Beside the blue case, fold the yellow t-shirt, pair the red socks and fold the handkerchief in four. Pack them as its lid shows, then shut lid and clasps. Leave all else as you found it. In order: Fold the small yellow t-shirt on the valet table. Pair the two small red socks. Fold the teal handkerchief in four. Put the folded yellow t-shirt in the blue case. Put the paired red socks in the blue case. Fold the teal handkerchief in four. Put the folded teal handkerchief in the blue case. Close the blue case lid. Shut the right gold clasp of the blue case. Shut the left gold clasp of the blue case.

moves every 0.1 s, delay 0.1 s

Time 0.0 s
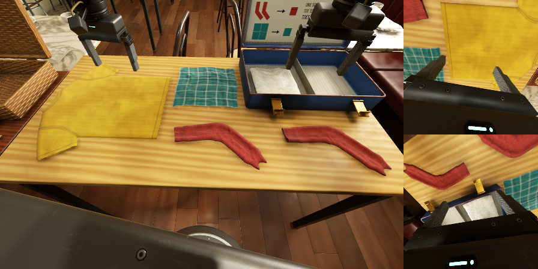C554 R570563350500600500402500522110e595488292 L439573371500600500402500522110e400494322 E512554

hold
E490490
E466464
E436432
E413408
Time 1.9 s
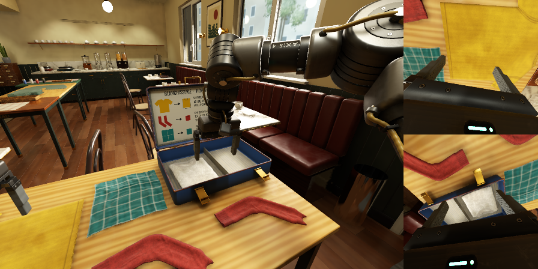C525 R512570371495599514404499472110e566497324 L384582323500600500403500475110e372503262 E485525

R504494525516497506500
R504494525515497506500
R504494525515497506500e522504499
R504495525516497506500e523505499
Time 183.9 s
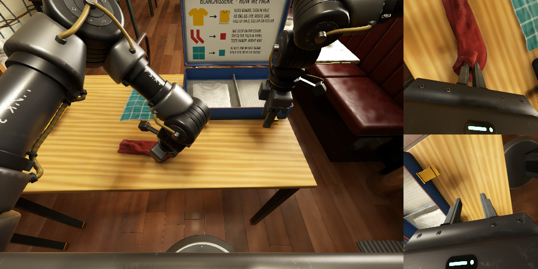C552 R550599346500600500483499401043e600507317 L463634340462587532560496580009e454528332 E500552

L500500500
hold
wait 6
L501495500
L502491499
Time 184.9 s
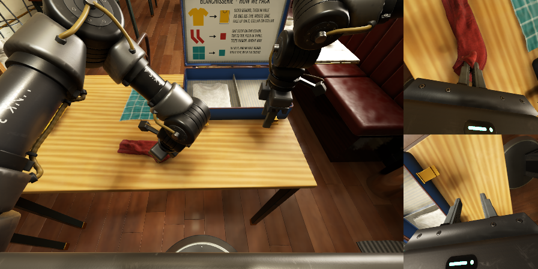C552 R550599346500600500483499401043e600507317 L463634340462587532560496580008e454528331 E500552

L502489498
L503490497
L504490497e505488495
L504489497e508485493
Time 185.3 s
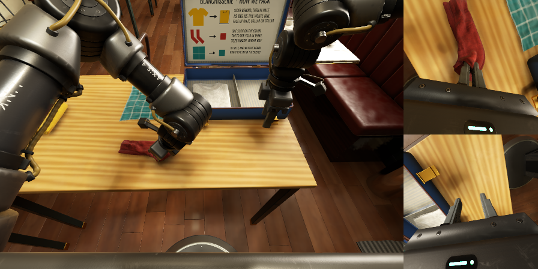C552 R550599346500600500483499401043e600507317 L464629339462587532560496580008e454525331 E500552

L504489497e509483492
L505490496e508485493
L506490495e508489494
L507490495e506491495
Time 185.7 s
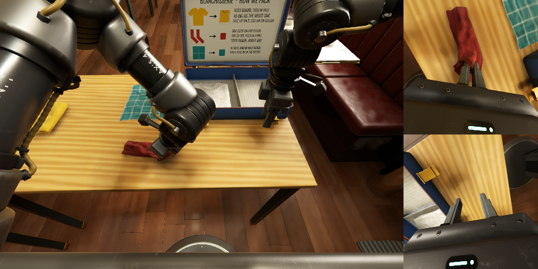C552 R550599346500600500483499401043e600507317 L466625338462587533560496580008e457518328 E500552

L507491495
L506492495
L504494497
hold
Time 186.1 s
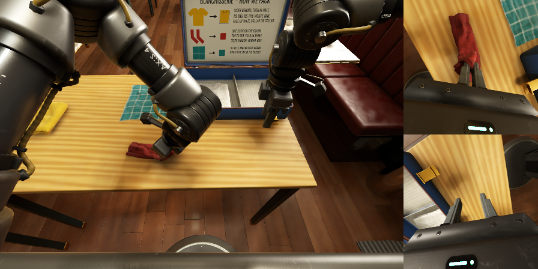C552 R550599346500600500483499401043e600507317 L469621336462587532560496580008e459515326 E500552

L500500500
hold
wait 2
L500498500497500496500
L499497501493499493500
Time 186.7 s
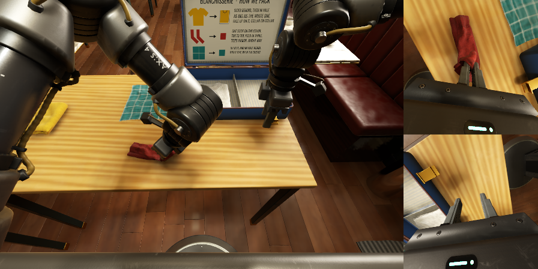C552 R550599346500600500483499401043e600507317 L469621336462587532560496580008e459515325 E500552

L498496501492499490500
L498496501492500490500
L498496501492500490500
L498497501491500490500
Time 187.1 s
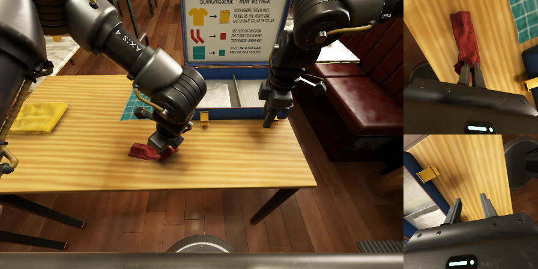C552 R550599346500600500483499401043e601507317 L469620336473593523559498581008e446512327 E500552

L498497501491500489500
L498498501491500489500
L498498502491500489500
L498498502491500490500
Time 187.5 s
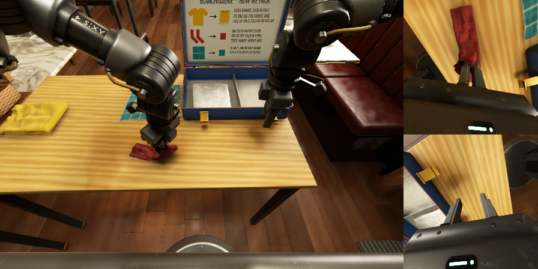C552 R550599346499600500483499401043e600507317 L468619337487599511559499581008e429513328 E500552

L498498501491499490500
L498499501491499489500
L498500501491500488500
L497499502491500488500e471509495
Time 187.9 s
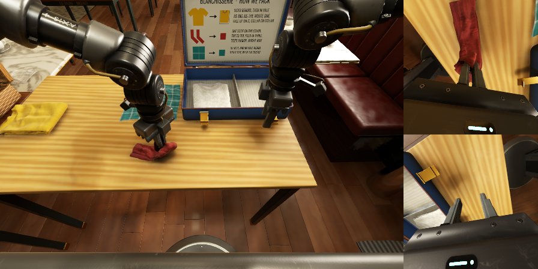C552 R550599346499600500483499401043e600507317 L467618337502600498558501581008e414516327 E500552

L497499501491500489500
L497498502491500489500
L497499501490500488500
L497498502490500488500
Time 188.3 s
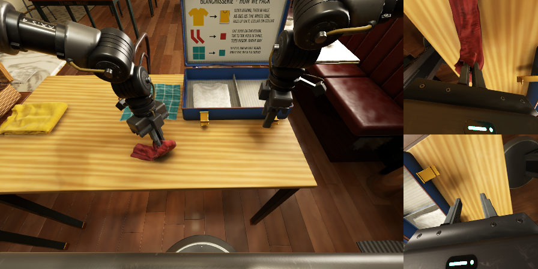C552 R550599346499600500483500401043e600507317 L466618338518597485559502581008e403520325 E500552

L497499502490500488500
L497498503490500488500
L496498502490499488500
L496497502490499488500
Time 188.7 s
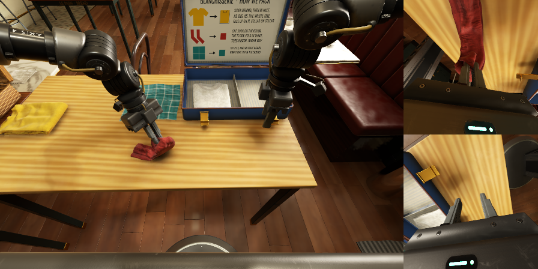C552 R550599346500600500483499401043e601507317 L465617339534589471559504580008e395527324 E500552

L497499501494500492500
hold
L501500500
hold
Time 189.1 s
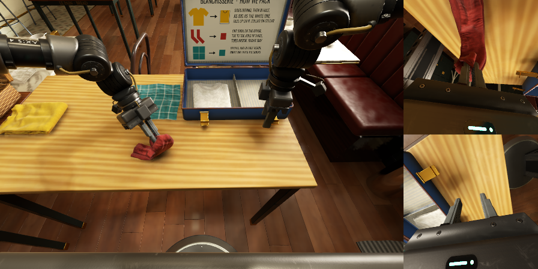C552 R550599346500600500483499401043e601507317 L464617340544582463560504580008e391531323 E500552

hold
hold
hold
hold
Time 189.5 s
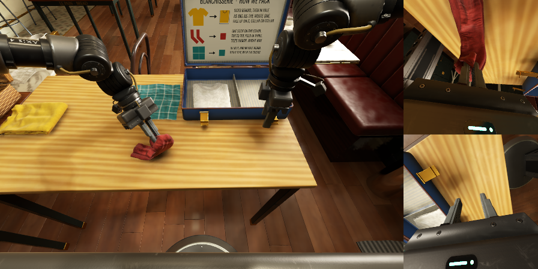C552 R550599346500600500483499401043e601507317 L464617340544582463559504580008e391531323 E500552

hold
hold
L500499500499500500500
hold
L500500500
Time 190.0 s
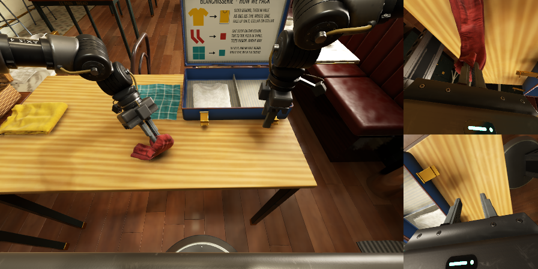C552 R550599346500600500483499401043e601507317 L464616340544582463560504580008e391531323 E500552

hold
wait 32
L502502501505500506500
L505504503510500512500
L507504504512500515500
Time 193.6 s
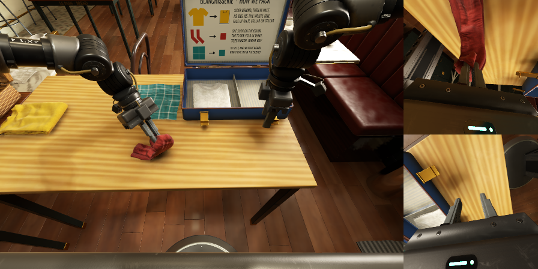C552 R550599346500600500483499401043e601507317 L464617340542584465559504580008e392530323 E500552

L507505504512501515500
L506506504512501515500
L506506504511500514500e533484507
L506506504511500514500
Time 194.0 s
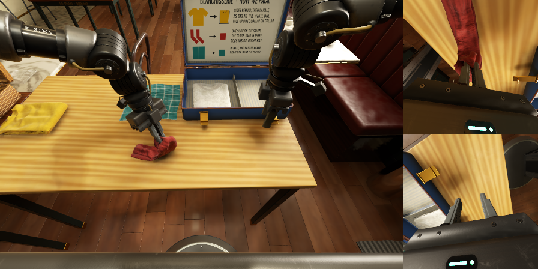C552 R550599346500600500483499401043e600507317 L467619342523595480559503580008e402524326 E500552

L506506504511500513500
L507507504511500513500
L507509504511500513500
L507510504511500514500
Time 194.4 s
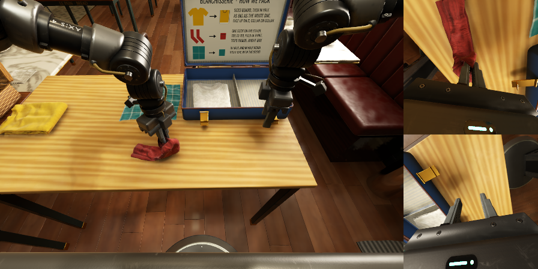C552 R550599346500600500483499401043e600507317 L469622343504600496559501581008e416519329 E500552

L507511503511500514500
L508512503511500513500
L508512503510501512500
L507511502509501510500
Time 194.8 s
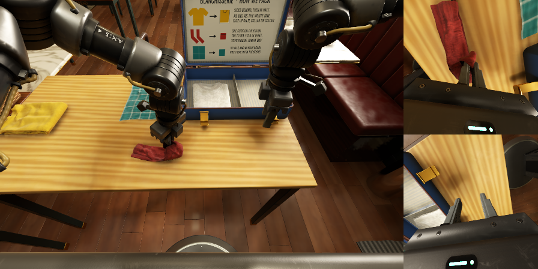C552 R550599346500600500483499401043e600507317 L472626345485598511559500581008e435519331 E500552

L505510501507500509500
L504509501506500507500
L504507500505500506500
L504507500505500505500
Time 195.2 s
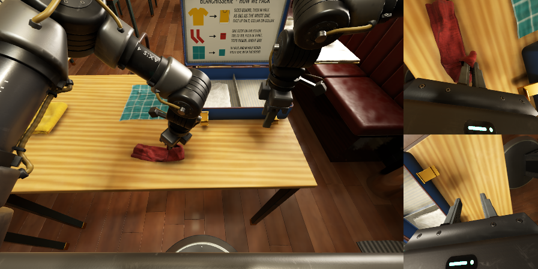C552 R550599346500600500483499401043e600507317 L475631346472594522559499580008e450523331 E500552

L503506500504500505500
L503506500504500504500
L503506500503500504500
L503506500502500503500
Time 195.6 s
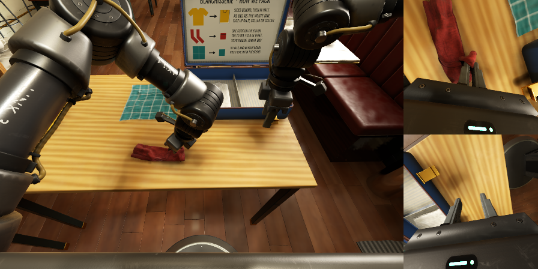C552 R550599346500600500483499401043e600507317 L476633346466590528559498580008e459526330 E500552

L502504500501500501510
L500502499501500500508
hold
hold
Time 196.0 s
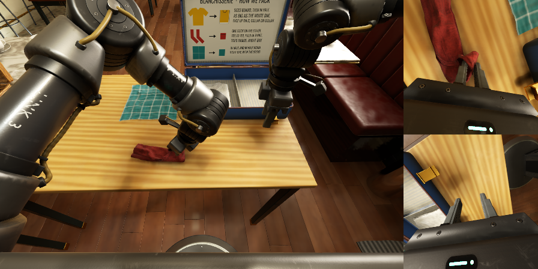C552 R550599346500600500483499401043e600507317 L477635346464588530559497580016e462529329 E500552

L500500500500500500516
hold
hold
hold
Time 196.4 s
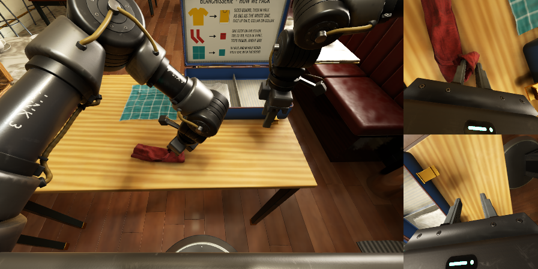C552 R550599346500600500483499401043e600507317 L477635346464588530559497580029e462529329 E500552

hold
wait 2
L501500500500500500514
L501499501
L500495501500499498500e497492499
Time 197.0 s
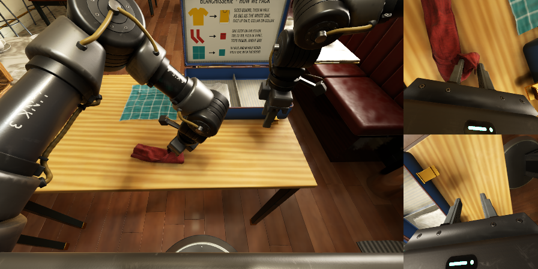C552 R550599346500600500483499401043e600507317 L477635346464588530560497580032e462529329 E500552

L500490501499498496500
L499488501497497494500
L498488501496496493500
L497489501495494492500
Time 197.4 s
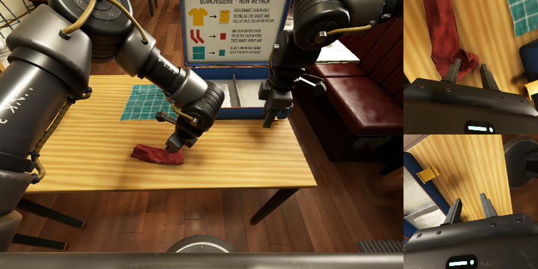C552 R550599346499600500483499401043e600507317 L477632346468591526557496582046e458525330 E500552

L497489500495494491500
L494490500495494491500
L491492501495495491497
L489493501495495491500
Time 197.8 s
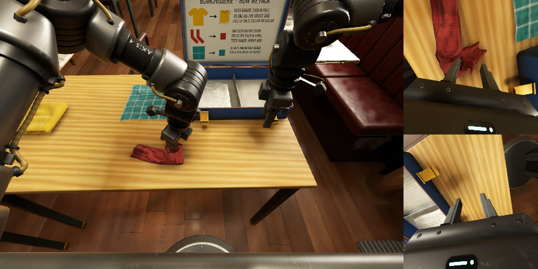C552 R550599346499600500483499401043e600507317 L475627346478596518549495587046e446521331 E500552

L489493502495495491494
L486493502495494490500
L482493502494494489497
L480493502493493489500
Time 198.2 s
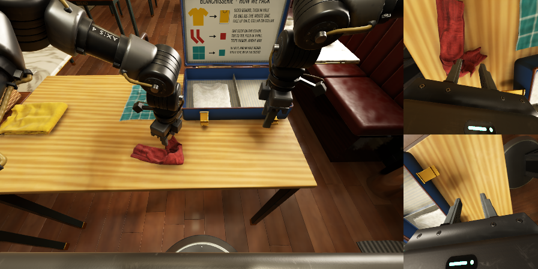C552 R550599346499600500483499401043e600507317 L470624347491599509541496591037e430520331 E500552

L481493502493493490496
L483494502494493490500
L485495502496494491497
L485496502496494492500
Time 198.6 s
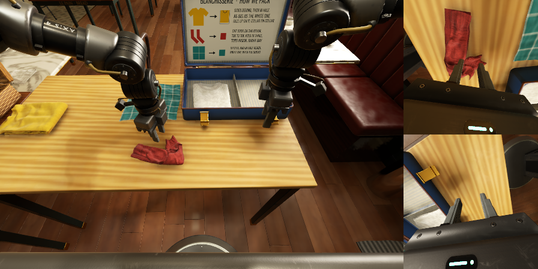C552 R550599346500600500483499401043e601507317 L462622348505600500532499595030e411521328 E500552

L485497502496493492495e473504491
L485499503496491492500
L486501503497490492495
L487504503498489493500
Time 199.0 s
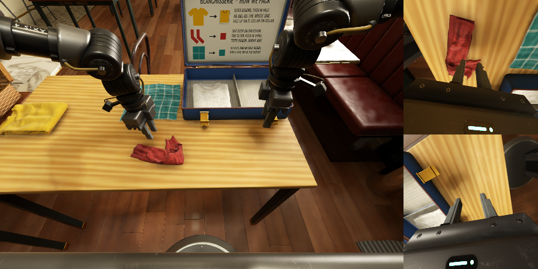C552 R550599346499600500483499401043e600507317 L456621349516599496521501598020e399523324 E500552

L489506503499489494494
L491510502500490495500
L494512502501491497500
L497509501501494499500
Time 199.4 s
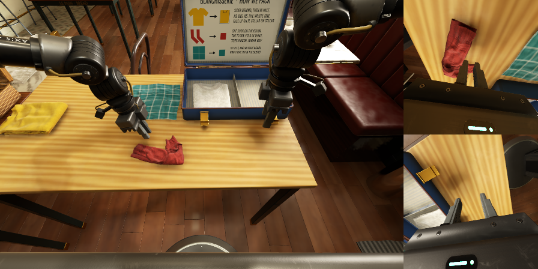C552 R550599346500600500483499401043e601507317 L452624350525597498506501600014e389528321 E500552

hold
hold
hold
R481506498500498501497
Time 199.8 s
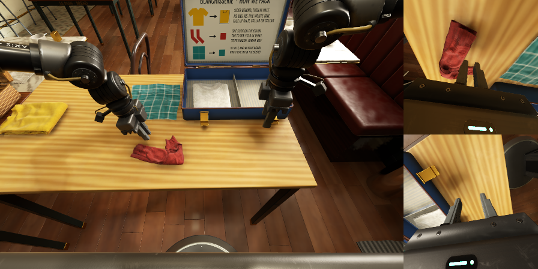C552 R550599346500600500483499401043e600507317 L451626351526597499503500600014e387530321 E500552

R463512497501496503495
R452516496501496505500e472509515
R452515497501496506500
R454515496500496505500
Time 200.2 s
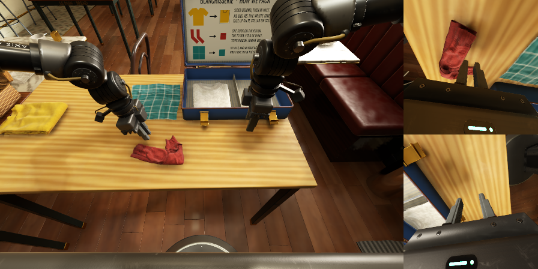C552 R536604345495600500487500401038e593510321 L452626351526597499503500600014e387530321 E500552

R455515496500496505496
R454515496500496505500
R453515496501495505500
R454514496501495505500e469513509
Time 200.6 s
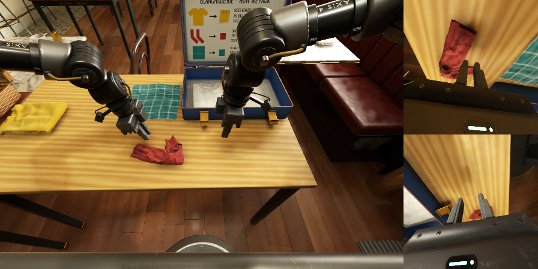C552 R517610343488599500493499400034e581516327 L451625351525597499503500600014e387530321 E500552

R454515496501496505496e469513508
R455514496501496506500e470516507
R457513496501496505500e470515505
R472509498
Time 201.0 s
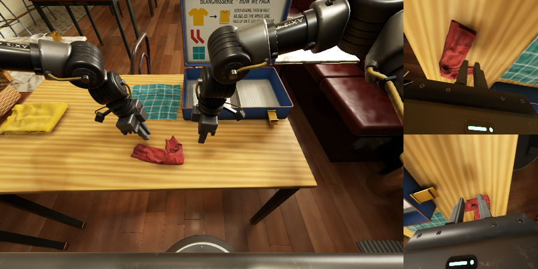C552 R498617342481598500500500400030e568522331 L452626351525597499503500600014e387530321 E500552

R489503499
R500500500500500501500
hold
R502500500 L500500499500499500503
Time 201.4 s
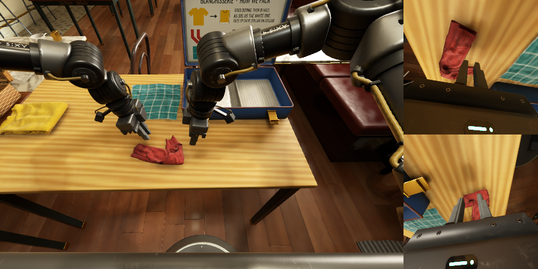C552 R493618342480598500501500400030e562524331 L452625351525597499503500600014e387530321 E500552

R506498500500501501500 L498500498499493501500
R512495499500502503500 L497501497498486502505
R517494499500503504500 L498501497498482503500
R518494499500503503500 L498501496498481504500e503497501
